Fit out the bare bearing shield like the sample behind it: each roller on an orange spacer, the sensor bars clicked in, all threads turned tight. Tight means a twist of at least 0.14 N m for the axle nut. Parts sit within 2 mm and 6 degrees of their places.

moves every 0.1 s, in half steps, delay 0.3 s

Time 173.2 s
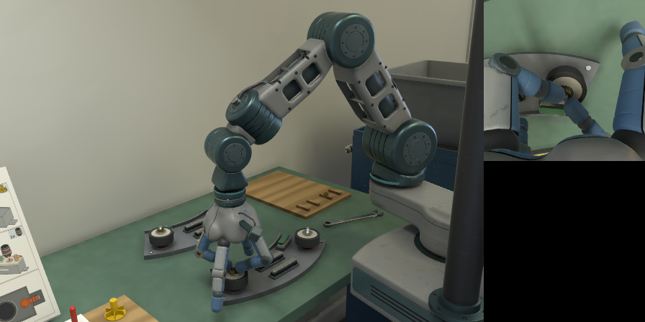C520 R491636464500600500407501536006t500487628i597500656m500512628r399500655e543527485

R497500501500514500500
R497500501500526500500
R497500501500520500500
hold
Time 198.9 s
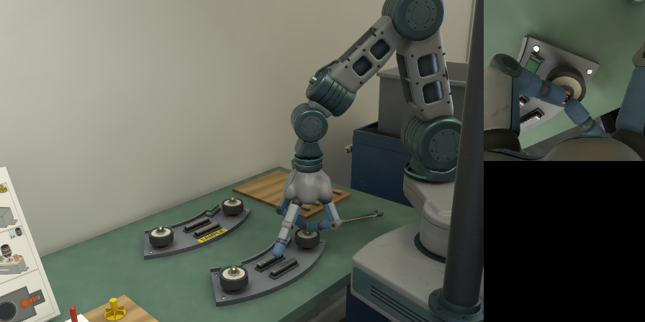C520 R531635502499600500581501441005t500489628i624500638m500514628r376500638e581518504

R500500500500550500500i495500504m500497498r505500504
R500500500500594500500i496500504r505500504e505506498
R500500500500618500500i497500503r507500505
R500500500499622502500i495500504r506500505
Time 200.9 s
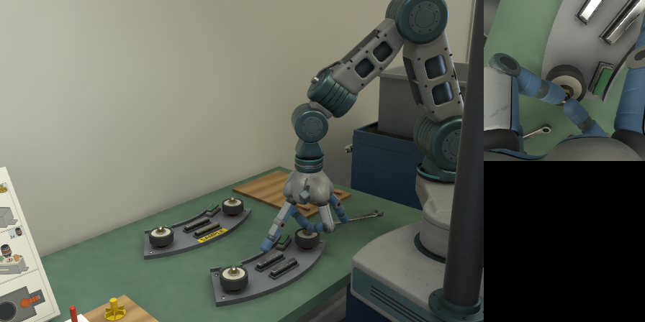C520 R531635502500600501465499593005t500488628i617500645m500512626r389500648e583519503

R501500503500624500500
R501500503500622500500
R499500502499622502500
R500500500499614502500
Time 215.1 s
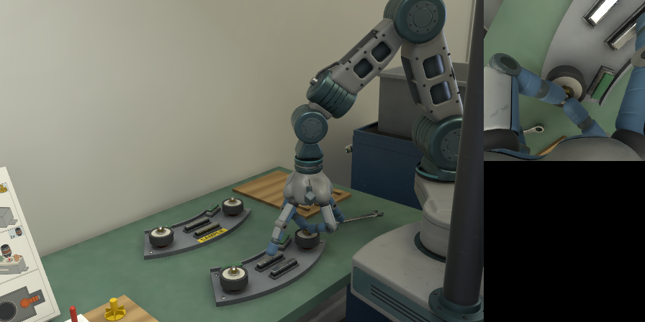C520 R531636502500600500454500589005t500488627i611500648m500512627r388500648e582519503

R498502504500622500500r502500501
R499502502499622502500r500500499
R499502502499622502500
R499500502500622500500r502500502
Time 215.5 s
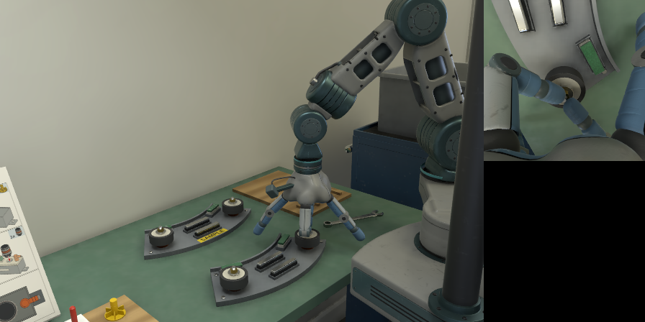C520 R531636502500600501541500591005t500488627i611500648m500512627r386500647e582520503

R500500500500596500500e505508496
R500500500500548500500
Rr499500499
Rt500501499m500498498r496500497
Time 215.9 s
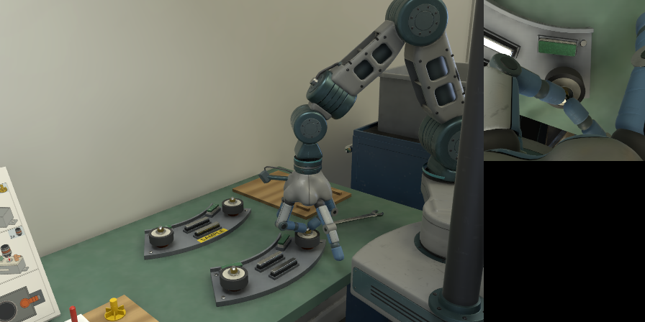C520 R531636502500600501595500531005t500489627i611500648m500513627r386500647e583521503

R500500500500500500500
hold
hold
hold
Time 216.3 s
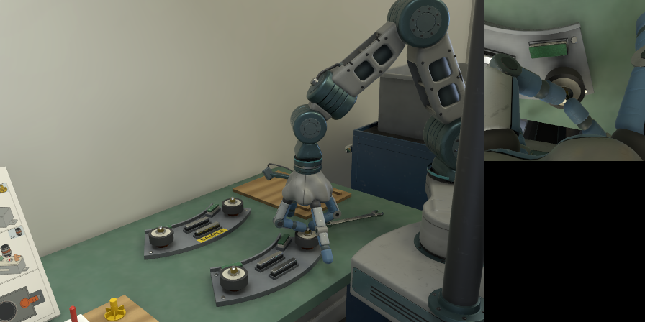C520 R531636502500600501597500525005t500489627i611500648m500512628r385500646e583521502

Rt500501500m500499500
Rt500499500m500501500r501500500
Rt500496500m500504500
hold
Ri503500498r499500499
R500500500500492500500i508500495m500501500r494500496
R500500500500452500500t500499500i508500494r493500495
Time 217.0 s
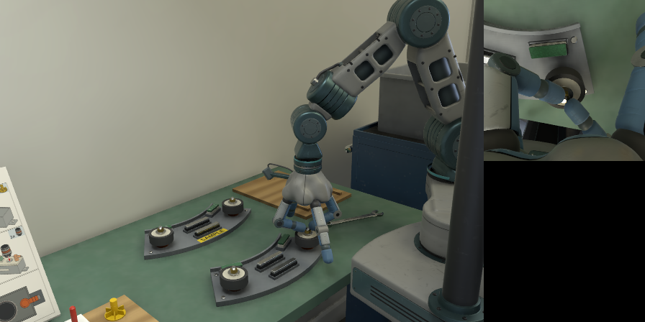C520 R531636502500600501597500525011t500486627i611500648m500515628r385500645e583521502

R500500500500408500500i509500493r494500495
R500500500500386500500r496500497
R500502500500382500500i504500496
R500500500500382500500r498500498
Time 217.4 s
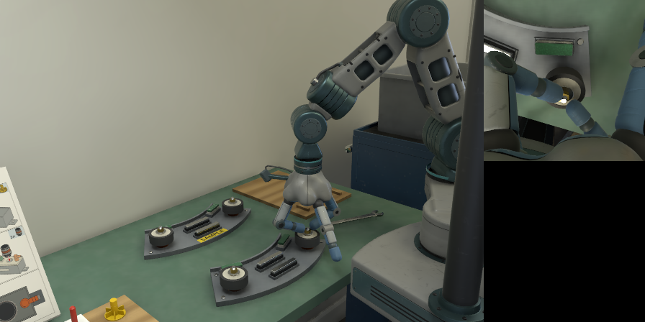C520 R531636502500600500583500556013t500484627i620500642m500516628r379500641e583521503

R500500500501382498500
R500500500501382498500
R500500500501382498500
R500500500500382500500
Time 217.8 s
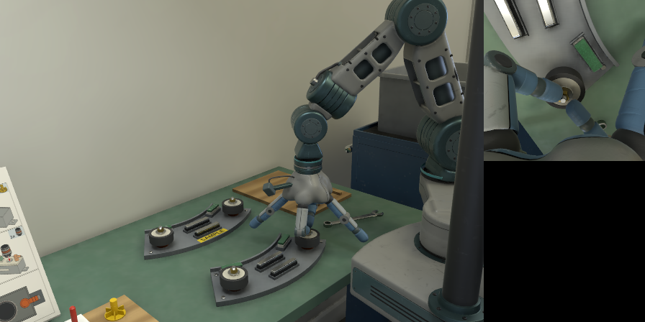C520 R531636502500600500511500599013t500484627i623500639m500516628r376500638e582520503

R500500500500382500500
R499500502500382500500
R500500500501382498500
R500500500501382498500
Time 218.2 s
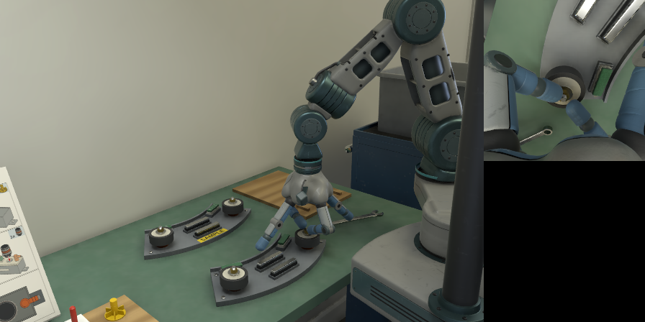C520 R531636502500600500431500572013t500484627i624500639m500516628r376500638e582519503

R500500500502382501500
R500500500500382500500
R500500500500382500500
R500500500501382498500
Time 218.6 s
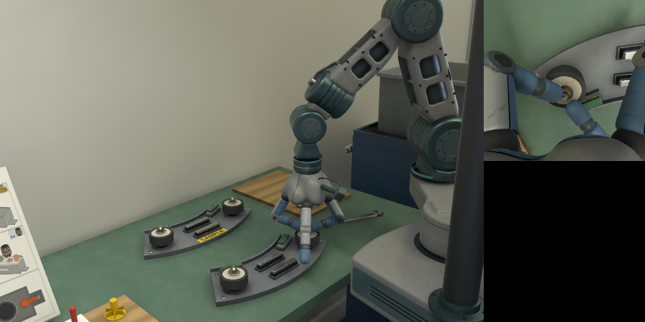C520 R531636502500600500400500494013t500484627i624500639m500516628r376500638e581519504

R500500500503382499500
R500500500502382501500e504506497
R500500500500390500500
R503498499500430500500
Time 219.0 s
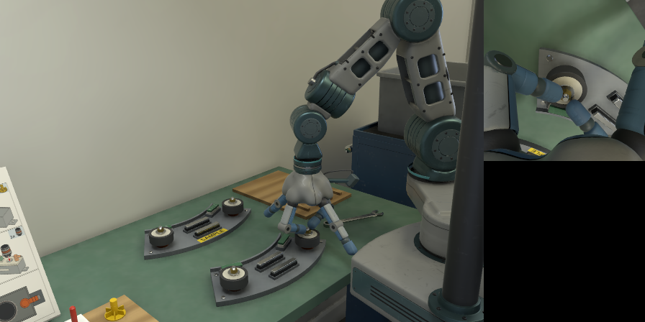C520 R531636502500600500440500420013t500484627i624500639m500516628r376500638e580518504

R498500499500474500500
hold
hold
hold
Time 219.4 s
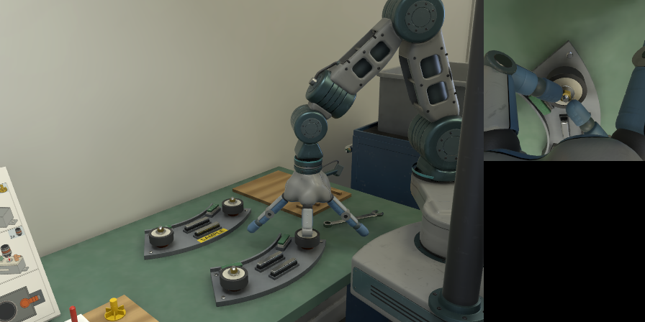C520 R531636502500600500489500401013t500484627i624500639m500516628r376500638e581519504

R500500500500500500500t500505500m500495500
hold
Rt500505500m500495500
Rt500503500m500500499
Rt500501499i499500501m500498498r501500501
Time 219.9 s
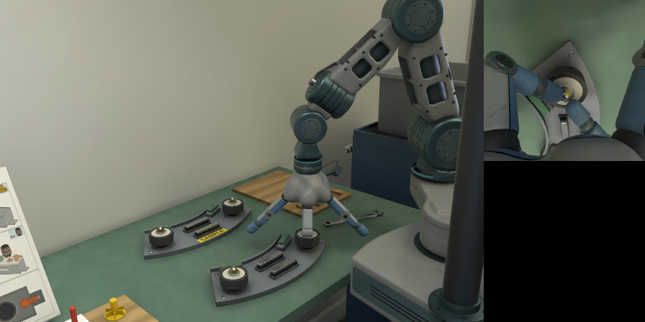C520 R531636502500600500489500401007t500487628i624500639m500513628r376500638e581519504

Ri497500503r503500503
R500500500500526500500i496500504r505500504
R500500500500572500500i496500504r505500504
R500500500500606500500i496500503r504500504
R500500500500616500500r507500505
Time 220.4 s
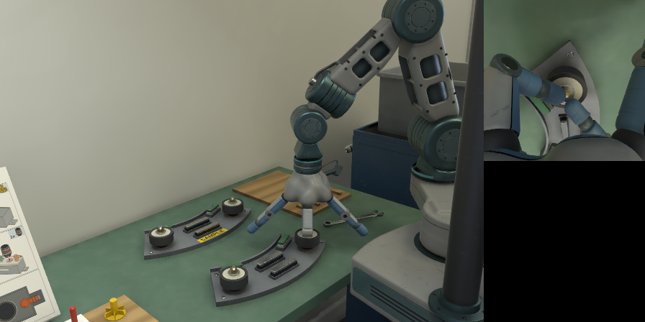C520 R531636502500600500487500401006t500489627i622500640m500513628r378500640e581519504

R500500500500618500500i498500502
R500502500499618502500i495500503r503500502
R498502499499618502500r503500502
R498500499500618500500i497500502
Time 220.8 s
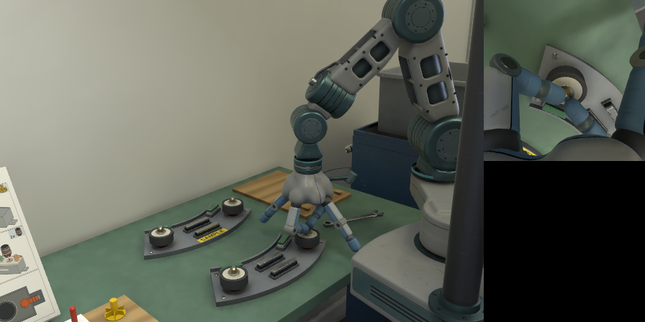C520 R531636502500600501423500436005t500488627i617500644m500512627r384500645e581519503

R497500501500618500500i497500502
R497500501499618502500e505506498
R497500501499620502500
R497502501499620502500m500499499
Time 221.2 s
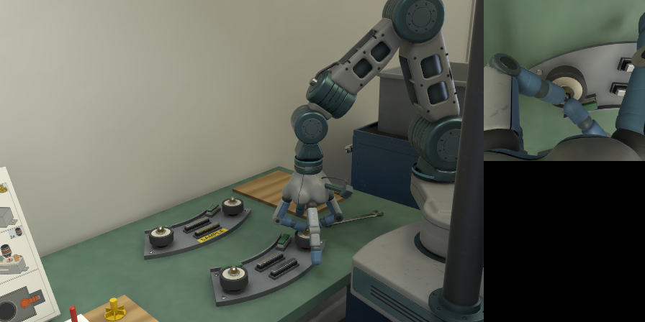C520 R531636502500600501402500518005t500488627i613500647m500512627r388500647e581519503

R497502501500618500500
R497502501499618502500
R499502502499618502500
R499502502500618500500
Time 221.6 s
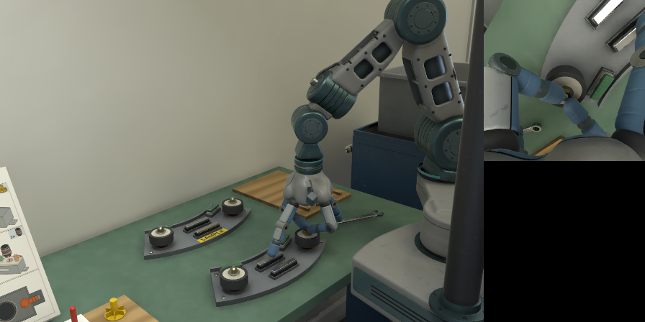C520 R531636502500600501450499587005t500488628i611500648m500512627r388500648e582519503

R499502502498618499500
R499502502499620502500e506508497
R499500502499620502500
R502500501500618500500
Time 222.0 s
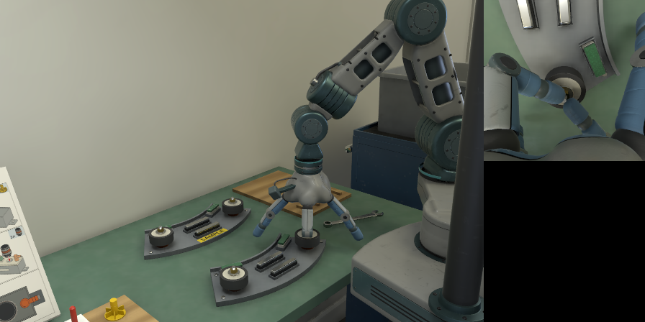C520 R531636502500600501534499594005t500488627i611500648m500512627r388500648e582520503

R500502500500592500500
R500502500500546500500
hold
hold
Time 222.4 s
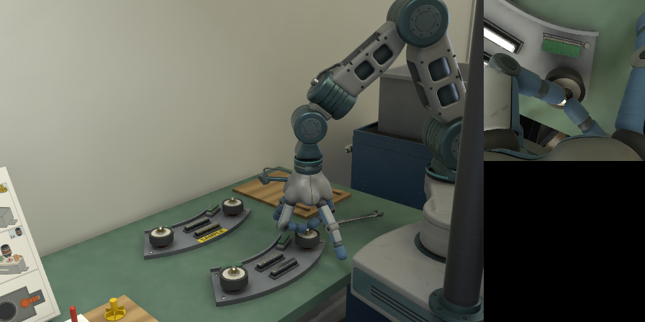C520 R531636502500600501593500537006t500488628i611500648m500513628r388500648e583521502

hold
Rt500501500m500499500
R500500500500500500500t500499500m500501500
Rt500497500m500503500
hold
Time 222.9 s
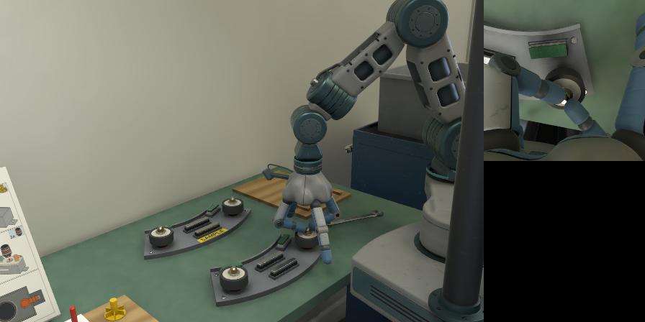C520 R531636502500600500597500525007t500488628i611500648m500514628r388500648e583521502

Rt500497500i504500498r497500498
R500500500500492500500i508500494r492500494
R500500500500450500500i509500493r490500493
R500500500500406500500i508500493r491500493
R500500500500384500500
R500500500501378498500r497500497
